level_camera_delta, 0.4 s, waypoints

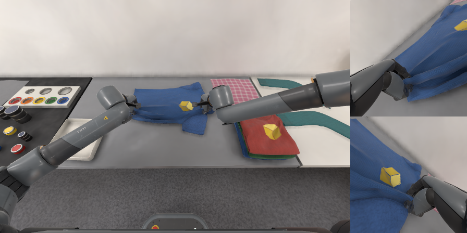R 145 523 474, 1 100 1, -1 -1 100, 0, tips 18 43 121, 25 59 124, 6 59 124, -13 54 121. L -205 524 468, 1 100 1, 0 1 -100, 0, tips 18 -44 120, 25 -60 124, 6 -57 123, -13 -54 121. Base. Head 0 50. Camera 1320, 0 76 64, 100 0 0

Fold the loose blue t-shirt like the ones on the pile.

R501490500499500500501t503526486i498480492m500489496r500500500 L499489503499500500500t504476487i498520492m500507497r500500500 B500500500 E500500
